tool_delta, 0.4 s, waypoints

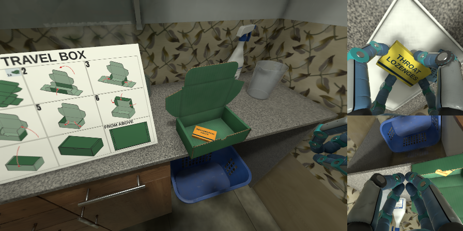R 243 181 112, 8 91 40, -69 -24 68, 7, tips 0 -10 123, 10 0 127, 0 10 123, -10 0 123. L -637 301 226, 0 100 1, 18 1 -98, 40, tips 0 25 122, 39 0 123, 0 -28 123, -39 0 123. Base. Head 12 42. Camera 358, 0 67 74, 100 0 0

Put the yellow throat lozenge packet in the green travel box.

R500500500500500500501t500499500i500500500m500500500r500500500 L536597477499512517485t500491497i483500496m500518493r517500496
